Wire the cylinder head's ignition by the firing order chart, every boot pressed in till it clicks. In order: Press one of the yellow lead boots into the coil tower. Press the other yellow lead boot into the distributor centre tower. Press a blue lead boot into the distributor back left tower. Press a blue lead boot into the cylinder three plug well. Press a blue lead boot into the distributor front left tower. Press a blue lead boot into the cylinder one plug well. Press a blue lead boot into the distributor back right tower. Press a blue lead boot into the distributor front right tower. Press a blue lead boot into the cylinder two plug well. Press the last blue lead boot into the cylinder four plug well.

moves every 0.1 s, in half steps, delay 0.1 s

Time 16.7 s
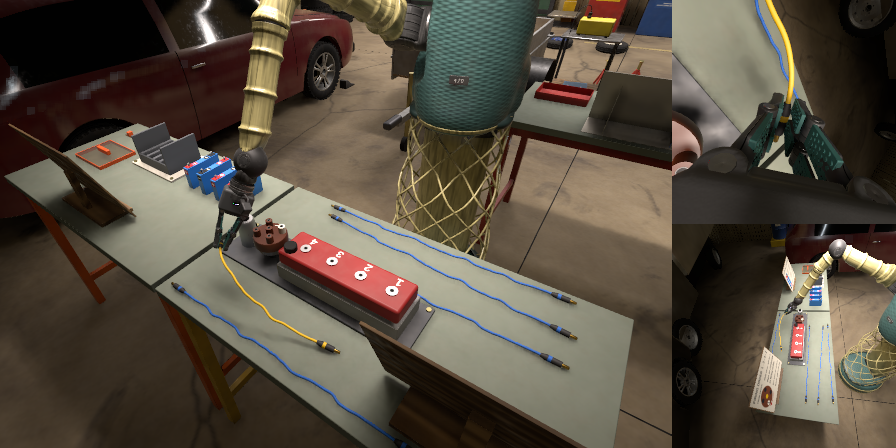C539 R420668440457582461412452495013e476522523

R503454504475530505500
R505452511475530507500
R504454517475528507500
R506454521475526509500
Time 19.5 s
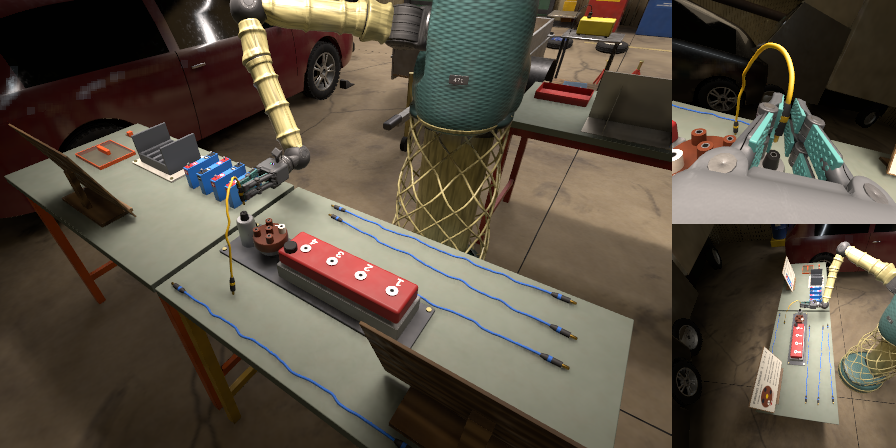C539 R430655481440500420420500560013e432555586

hold
hold
R502502500
R502506500
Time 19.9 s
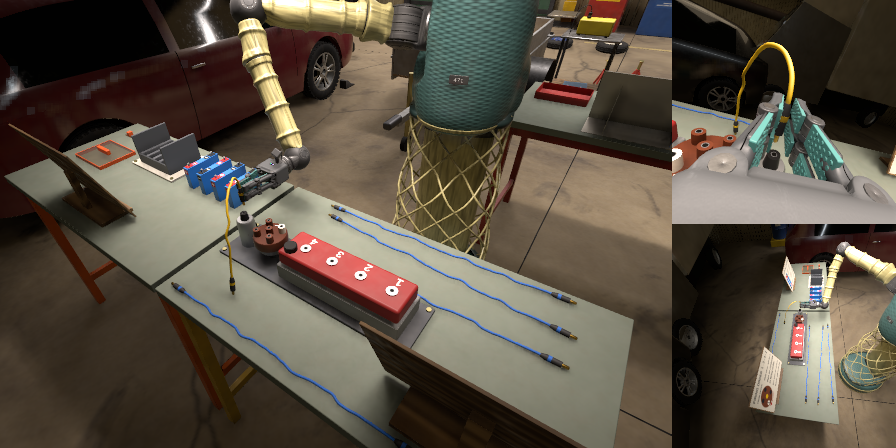C539 R430655481440500420420500560013e432555586

R500508500
R500510500
R500510500
R500510500
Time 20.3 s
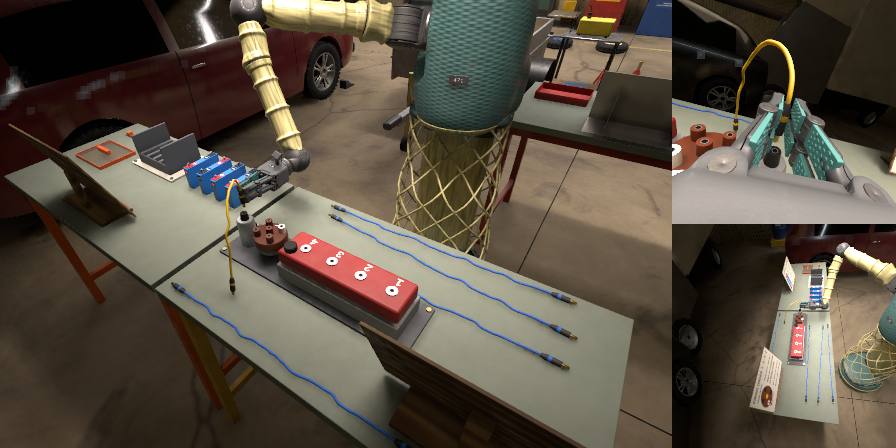C539 R430657481440500420420500560013e432556585

R500510500
R500510500
R500510500
R502510500
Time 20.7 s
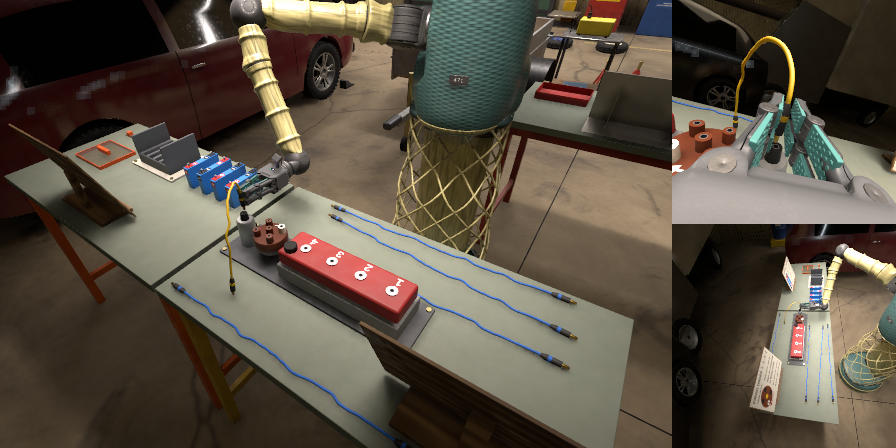C539 R430660481440500420420500560013e432558584

R502510500
R502510500
R502510498
R502510498
